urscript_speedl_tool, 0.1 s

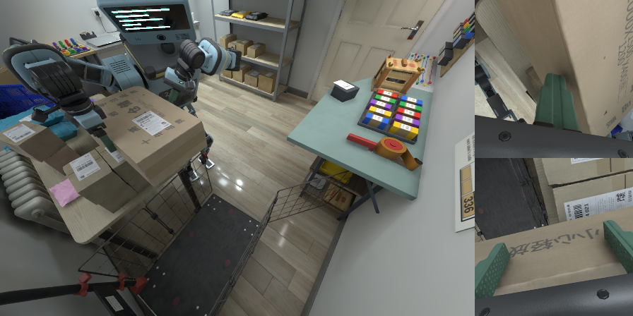R -466 395 411, -8 100 -1, -78 -6 63, 104. L -289 388 632, -59 79 -18, -76 -62 -19, 0. Base. Camera 1490, -1 77 64, 100 2 0

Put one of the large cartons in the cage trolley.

speedl(in_tool([0.000, 0.000, 0.000, 0.00, 0.00, 0.00]), a=5) # right
rq_move(14) # right
speedl(in_tool([0.000, 0.000, 0.000, 0.00, 0.00, 0.00]), a=5) # left
rq_move(255) # left
set_base([0.041, 0.010, 0.01])
